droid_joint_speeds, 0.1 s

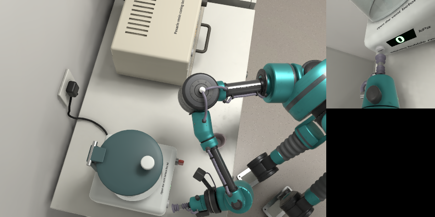R joints -55 146 74 114 -156 100 141, 532 -162 46, 83 -43 -36, -56 -67 -48, 40. Torso joints 362. Camera 608 -105 1037, -21 -29 -93, -81 59 0

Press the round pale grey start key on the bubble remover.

[0.18, -0.01, -0.18, -0.12, 0.09, -0.21, 0.04, 0.00, -0.010]
